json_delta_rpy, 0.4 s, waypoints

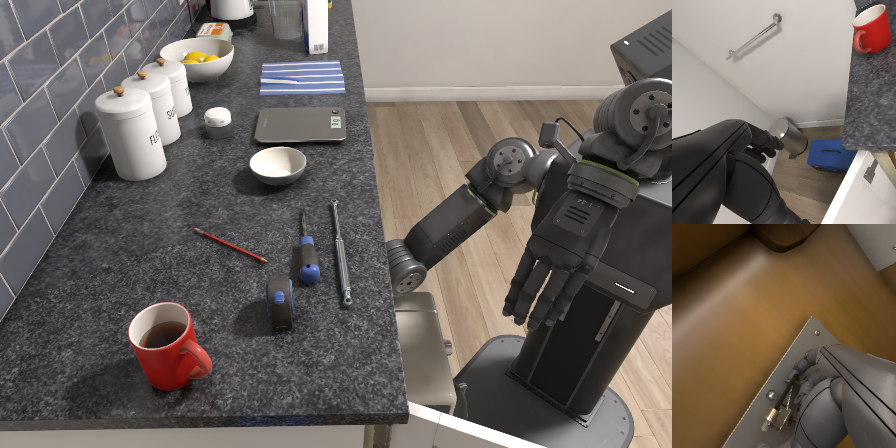R 681 -289 326, 28 96 -9, 95 -29 -11, 43, tips 13 2 98, 12 78 99, 5 37 62, -8 34 56, -18 33 50. L 467 -4 729, 0 0 -100, -100 0 0, 81, tips 13 10 103, 18 -89 104, 3 -90 105, -11 -90 102, -24 -88 86. Camera 893 98 1133, -55 -53 -64, -69 72 0

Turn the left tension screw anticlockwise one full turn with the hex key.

{"right": {"position": {"x": -4.8, "y": -3.8, "z": -9.0}, "rotation": {"roll": -1.0, "pitch": 2.4, "yaw": 0.6}, "grip": 0.51, "thumb": {"thumb_x": 0.1, "thumb_y": 0.4, "thumb_z": -0.1}, "index": {"index_x": -3.0, "index_y": -5.3, "index_z": -0.1}, "middle": {"middle_x": 0.0, "middle_y": 0.8, "middle_z": 0.2}, "ring": {"ring_x": -0.1, "ring_y": 0.7, "ring_z": -0.1}, "little": {"little_x": 0.3, "little_y": 0.0, "little_z": -0.1}}, "left": {"position": {"x": 0.4, "y": -0.4, "z": -0.1}}}
